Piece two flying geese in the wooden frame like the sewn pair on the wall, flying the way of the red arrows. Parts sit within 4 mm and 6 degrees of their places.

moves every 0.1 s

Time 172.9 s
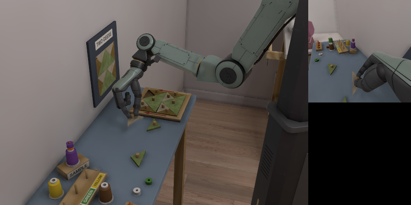C531 R482673511517589458406502466000t519542649i522570651m508553584r487549575e568627503

R510501527500534499500
R510501527500533500500
R510501527501533500500
R510501526501534500500
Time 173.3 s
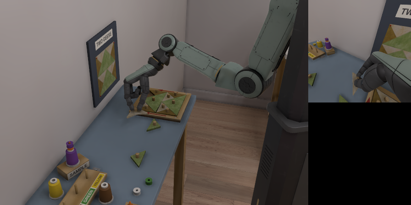C531 R485673523494589454402503517000t519542649i522570651m508553584r487549575e584633495

R510501526501534500500
R510501525501534500500t501503499m500500499r500501499
R509501525501534500500
R509501524501533500500
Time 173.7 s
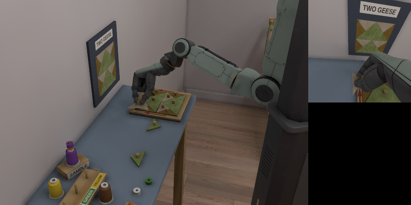C531 R489673535472589463424503564000t520542649i522570651m508553584r487550574e595635486

R508500522501532500500
R507501521501530500500
R507501520501529500500
R506501519501529499500
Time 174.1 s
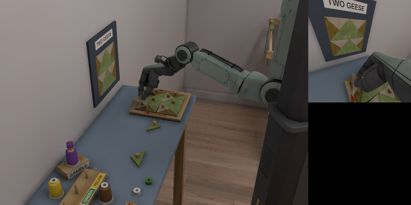C531 R492673545458589480461502592000t520542649i522570651m508553584r487550574e601635481

R506501519501528499500
R506501519501528499500
R505501519501529499500
R505501520501531499500
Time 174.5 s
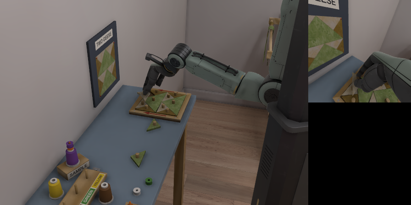C531 R495673554454589500504502600000t520542649i522570651m508553584r487550574e599635482

R505501522501532499500
R504502522500533499500
R503502521500532499500
R503506518501527499500
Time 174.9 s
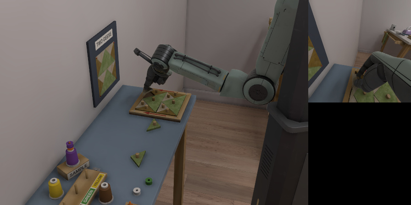C531 R497674565459588521550502587000t520542649i522570651m508553584r487550574e588634488

R502511515501522499500
R501511510500514499500
R501508504500507499500
R501505501500503499500
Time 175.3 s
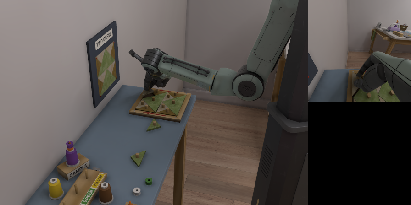C531 R498678569464589529565502576000t520542649i522570651m508553584r487550574e580632491

hold
hold
R501505500500499500500
R502509500500498500500
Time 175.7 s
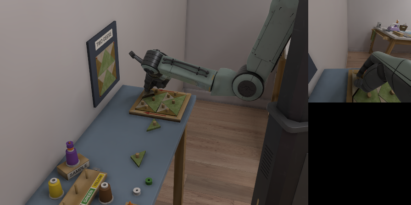C531 R498680569464589529565501576000t520542649i522570651m508553584r487550574e580632491

R501510500
R500508500
R500506500
R500503500
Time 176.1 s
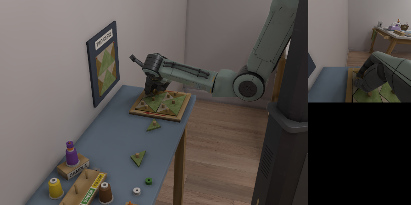C531 R498683569464589529564501577000t520542649i522570651m508553584r487550574e580632491

R501502500
R501502500
hold
hold
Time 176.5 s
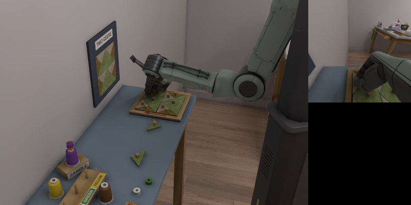C531 R498683569464589529564501577000t520542649i522570651m508553584r487550574e580633491

R500500500t500503499i500497499
R500499500t500501500i500499500
Rt500499500i500501500
hold
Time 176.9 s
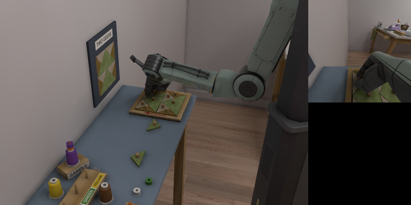C531 R498683569464589528564501577001t520541649i521570651m508553584r487550574e580633491

Rt500499500i500501500
Rt500499500i500501500
R500499500t500497500i499503500
R500497500t500494500i499506500m500500502r500500502
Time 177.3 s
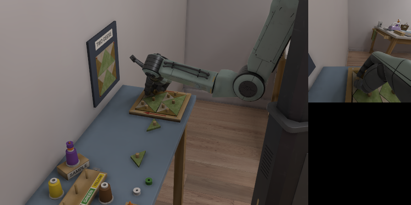C531 R498683569464589529564501577003t520540649i521572651m508553584r487550574e580633491

R500493500t500496500m500500503r500499504
R500488499m500499504r500499504
R497484494500499500500m500500503r500499503
R494483488500498500500m500500502r500500502
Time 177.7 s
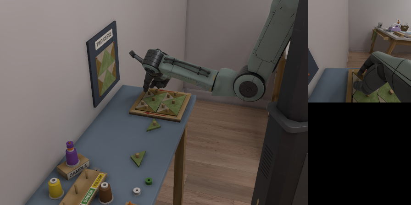C531 R497677567463589528563502577010t519536649i521577651m508552588r487548578e580633490

R490489479500497500500i500500499m500500502
R485496469500495500500r500500501
R481500462500494501500
R480501458499493501500
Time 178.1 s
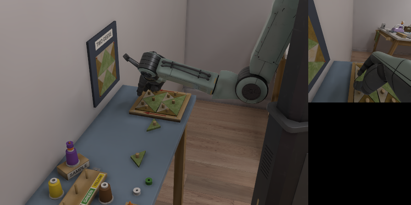C531 R490675552461588526557502582010t519536649i521577650m508552590r487548580e581633488

R481502460499493501500
R483504466499494501500
R488509476499496500500
R493512485500497500500
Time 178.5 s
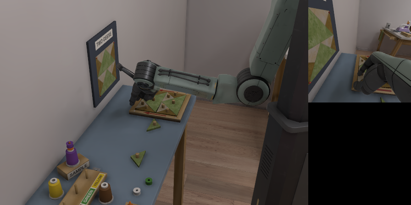C531 R484677540459588522551502586010t519536649i521577650m508552590r487548580e580633485

R497511493
R499509498
R500507500
R500506500
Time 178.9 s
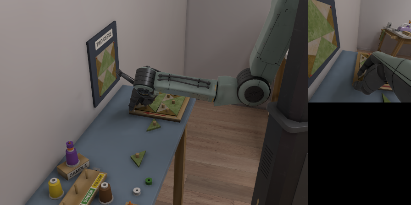C531 R483682538458588522550502587010t519536649i521577650m508552590r487548580e580633484

R500505500
R500504500
hold
R500501500
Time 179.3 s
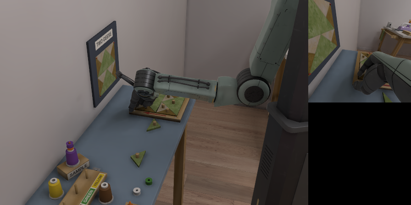C531 R483683538458588522550502587010t519536649i521577650m508552590r487548580e580633484

hold
hold
hold
R501493500
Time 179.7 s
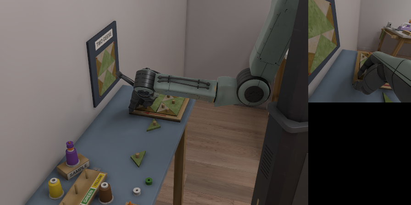C531 R483683538458588522550502587010t519536649i521577650m508552590r487548580e580633484

R501485500
R505474499
R509464497
R513459495
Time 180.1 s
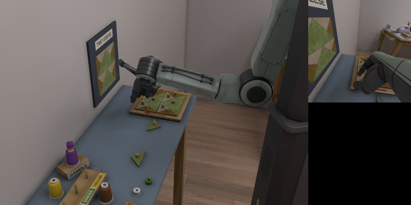C531 R486670537458588522550502587010t520536649i521577650m508552590r487548580e582633484

R516461494
R513471495
R508482497
R503492499
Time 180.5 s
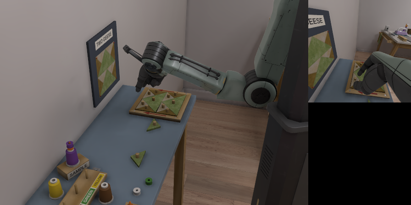C531 R491658535458588522550502587010t520536649i521577650m508552590r487548580e585634483

hold
R500500500
hold
hold
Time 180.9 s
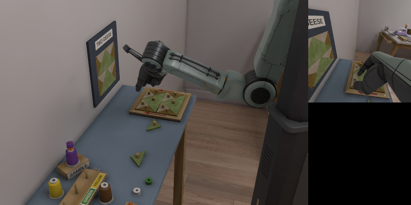C531 R491658535458588522550502587010t520536649i521577650m508552590r487548580e584634483

hold
hold
hold
hold
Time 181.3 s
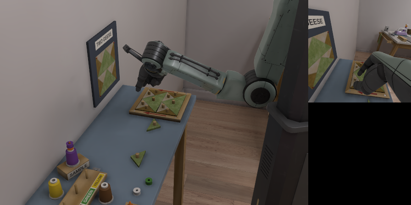C531 R491658535458588522550502587010t520536649i521577650m508552590r487548580e585634483

done
